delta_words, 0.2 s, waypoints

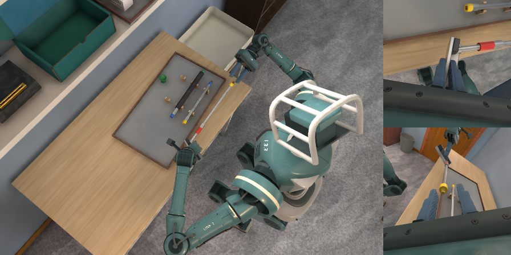R 254 1213 736, -55 27 -79, -69 -68 25, 37. L 54 1295 417, 13 88 46, 76 -39 52, 7. Base. Camera 1420, 4 93 37, 100 -5 0

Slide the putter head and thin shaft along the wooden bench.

R tipaway 0 L up 2 tipaway 0 close 7 B500500500
